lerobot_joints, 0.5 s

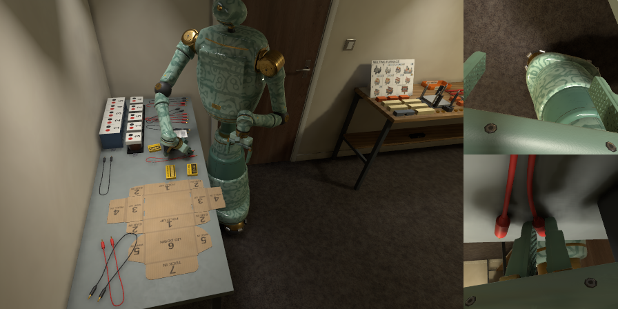R joints 48 12 -87 56 122 -100 84, 300 -69 16, -63 15 -76, -22 -97 0, 11. L joints -14 15 -9 132 55 -127 63, 283 237 121, 19 0 -98, 0 -100 1, 110. Torso joints 479. Base. Camera 1256 755 1036, -67 -38 -64, -53 84 6
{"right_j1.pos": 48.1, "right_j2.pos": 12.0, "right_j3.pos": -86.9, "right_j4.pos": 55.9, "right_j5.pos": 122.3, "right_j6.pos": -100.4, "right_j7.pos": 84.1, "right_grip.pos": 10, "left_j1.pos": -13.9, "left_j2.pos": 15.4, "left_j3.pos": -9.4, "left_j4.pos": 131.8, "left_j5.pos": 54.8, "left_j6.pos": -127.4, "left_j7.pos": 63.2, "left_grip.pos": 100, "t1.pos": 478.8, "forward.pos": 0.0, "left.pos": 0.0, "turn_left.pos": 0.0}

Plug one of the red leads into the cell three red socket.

{"right_j1.pos": 50.8, "right_j2.pos": 16.6, "right_j3.pos": -87.6, "right_j4.pos": 66.1, "right_j5.pos": 124.3, "right_j6.pos": -101.9, "right_j7.pos": 91.0, "right_grip.pos": 0, "left_j1.pos": -13.9, "left_j2.pos": 15.4, "left_j3.pos": -9.5, "left_j4.pos": 131.8, "left_j5.pos": 54.8, "left_j6.pos": -127.4, "left_j7.pos": 63.2, "left_grip.pos": 100, "t1.pos": 478.8, "forward.pos": 0.0, "left.pos": 0.1, "turn_left.pos": 0.0}
